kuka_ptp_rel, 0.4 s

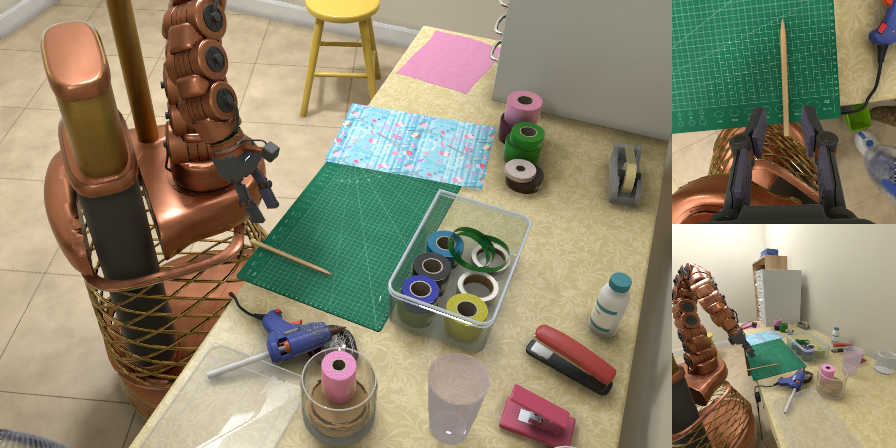R joints 101 -6 -11 35 -125 -18 -86, 92 -336 849, 28 -35 -90, -78 -63 0, 35. Torso joints 364. Camera -154 -1321 1770, 27 67 -69, 93 -37 0

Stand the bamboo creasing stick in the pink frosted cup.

PTP_REL {A1 -0.02, A2 0.02, A3 0.03, A4 0.03, A5 0.03, A6 0.04, A7 -0.08}
GRIP(35.9)
SET_torso({t1 -33.9})
